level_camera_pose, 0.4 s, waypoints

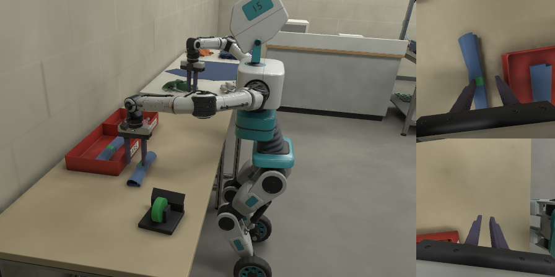R -63 593 1927, 0 100 0, 92 0 -40, 22. L -268 727 1313, 0 100 0, -99 0 16, 55. Base. Camera 770, 2 42 91, 100 -5 0
R484648732500600500592500460022 L433682578500600500401500516055 B500500500

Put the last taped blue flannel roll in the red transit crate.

L435680578
